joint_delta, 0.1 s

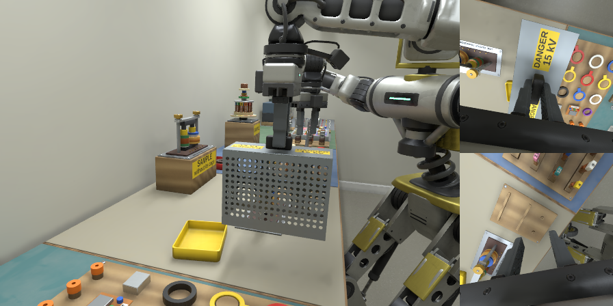R joints 121 56 -99 136 -66 90 156, 285 -181 197, 0 0 -100, -98 -21 0, 41. L joints 115 32 -105 66 110 -97 2, 541 226 246, 0 0 -100, 51 86 0, 16. Torso joints 315. Base. Camera 739 704 335, -22 -95 -22, -98 22 2

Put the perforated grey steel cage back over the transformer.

R500501500501500500500500 L522485508467509468487486 B500500500
